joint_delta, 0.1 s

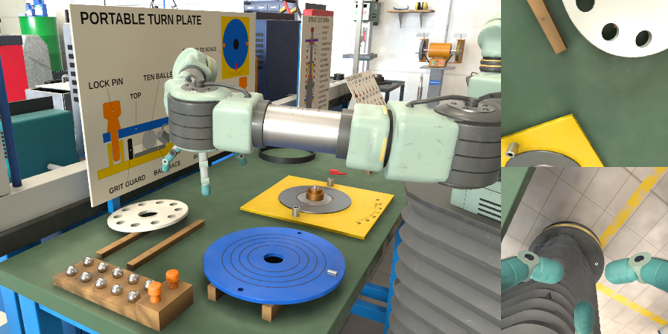R joints 120 68 -98 129 -110 122 -14, 342 -314 169, 0 0 -100, -83 -56 0, 40, tips 0 -28 133, 24 14 133, -24 13 133. L joints 94 52 -86 80 -125 118 25, 551 365 97, 0 -7 -100, 80 59 -4, 142, tips 0 104 131, 90 -52 132, -90 -52 132. Torso joints 290. Base. Camera -299 743 424, 82 -48 -31, -50 -87 1

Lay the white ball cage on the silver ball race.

R500500500500500500500499t500499499i500500500m500500500 L499496496432480503547500t500500500i500500500m500500500 B500500500
